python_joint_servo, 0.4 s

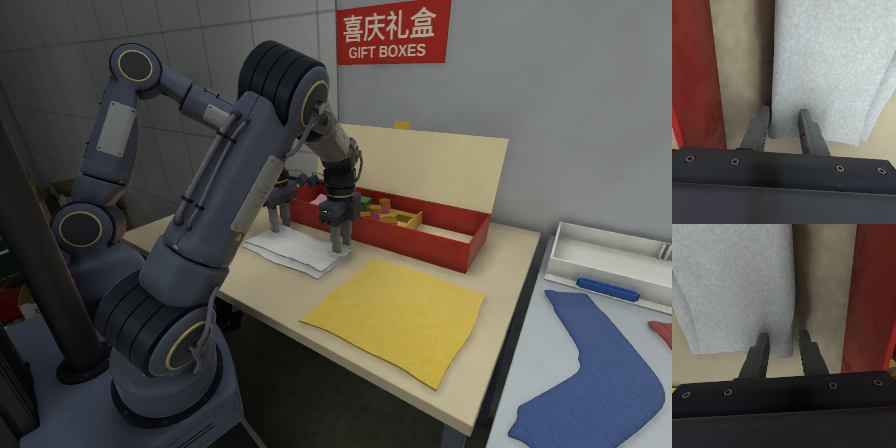R joints -15 39 4 89 -25 62 -69, 500 -100 29, 0 -1 -100, 98 18 0, 32. L joints -21 34 -3 97 -21 57 -49, 462 101 27, -1 0 -100, -98 -18 0, 32. Torso joints 364. Base. Camera -6 -614 433, 62 65 -44, 72 -70 -3
right.servo_j([-0.261, 0.674, 0.066, 1.547, -0.434, 1.080, -1.200])
right.gripper.move(0.032)
left.servo_j([-0.367, 0.593, -0.059, 1.701, -0.360, 0.996, -0.850])
left.gripper.move(0.032)
torso.move(0.364)
base.move(0.000, 0.000, 0.000)

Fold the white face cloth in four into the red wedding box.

right.servo_j([-0.263, 0.664, 0.069, 1.541, -0.430, 1.097, -1.202])
left.servo_j([-0.371, 0.582, -0.056, 1.692, -0.357, 1.016, -0.851])
